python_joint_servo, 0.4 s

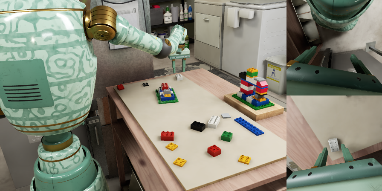R joints 53 42 -16 53 82 -118 14, 535 -533 817, 0 1 -100, -19 98 1, 43. L joints -1 4 -46 107 37 -121 87, 245 32 661, 0 0 -100, 0 100 0, 110. Torso joints 293. Base. Camera -903 -473 1321, 91 10 -41, 7 -99 -8
right.servo_j([0.917, 0.737, -0.276, 0.924, 1.427, -2.060, 0.251])
right.gripper.move(0.043)
left.servo_j([-0.011, 0.064, -0.809, 1.870, 0.644, -2.112, 1.521])
left.gripper.move(0.110)
torso.move(0.293)
base.move(0.000, 0.000, 0.000)

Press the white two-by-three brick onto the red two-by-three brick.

right.servo_j([0.930, 0.711, -0.293, 0.850, 1.354, -1.961, 0.172])
left.servo_j([-0.010, 0.064, -0.809, 1.869, 0.645, -2.113, 1.521])
